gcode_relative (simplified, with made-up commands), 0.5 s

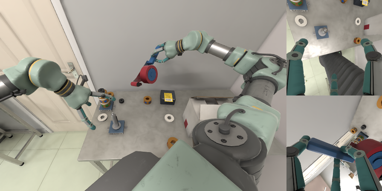R 527 -544 1206, 85 19 -50, -41 83 -38, 66, tips 0 -76 146, 18 17 149, -13 17 147. L 459 -113 1099, -11 -40 -91, -24 -88 41, 142, tips 0 82 147, 71 -41 147, -71 -41 147. Base. Head -41 43. Camera 88 -59 1483, 54 -48 -69, -66 -75 0

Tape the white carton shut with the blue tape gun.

T1 G91 G1 X2.6 Y2.4 Z0.0 A-0.1 B0.1 C0.0 S50.1
T1 M100 (thumb) 1.0 0.6 -0.1
T1 M100 (index) 0.0 0.1 -1.0
T1 M100 (middle) -1.0 -0.9 0.8
T2 G91 G1 X2.5 Y2.1 Z-0.8
M100 (base) -9.6 -7.4 -1.5
